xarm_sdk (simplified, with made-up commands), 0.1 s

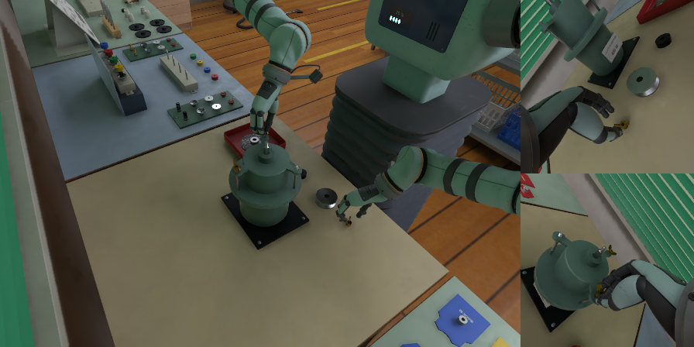R 426 -66 211, 0 0 -100, 96 28 0, 5, tips 13 29 105, 20 48 105, 5 45 105. L 304 158 41, 0 0 -100, -91 41 0, 26, tips 13 -20 105, 20 -59 106, 6 -59 105. Base. Camera 761 421 686, -38 -57 -73, -84 54 2
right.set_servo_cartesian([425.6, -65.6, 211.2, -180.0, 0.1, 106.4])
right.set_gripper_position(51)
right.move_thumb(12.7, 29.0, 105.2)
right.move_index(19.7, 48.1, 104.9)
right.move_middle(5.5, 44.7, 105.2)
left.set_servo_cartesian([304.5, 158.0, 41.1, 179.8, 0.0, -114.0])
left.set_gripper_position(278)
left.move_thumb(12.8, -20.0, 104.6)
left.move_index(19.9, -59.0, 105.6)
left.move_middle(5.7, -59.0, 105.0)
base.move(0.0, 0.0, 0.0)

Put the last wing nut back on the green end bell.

right.set_servo_cartesian([423.4, -64.3, 211.7, -180.0, 0.1, 106.4])
right.set_gripper_position(0)
right.move_thumb(13.7, 44.6, 100.1)
right.move_index(18.0, 39.6, 101.7)
right.move_middle(4.9, 38.7, 102.2)
left.set_servo_cartesian([304.0, 158.3, 41.2, 179.8, 0.0, -114.0])
left.move_thumb(13.0, -20.1, 104.6)
left.move_index(19.8, -59.6, 105.2)
base.move(0.1, 0.0, 0.0)
